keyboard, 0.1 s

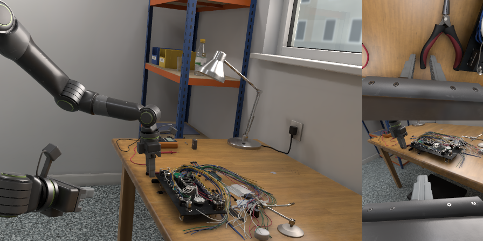R -178 361 796, 48 29 83, 87 0 -50, 0. L -63 475 1270, 10 99 4, 34 0 -94, 28. Camera 488, 2 21 98, 100 -10 0

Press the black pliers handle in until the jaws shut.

-
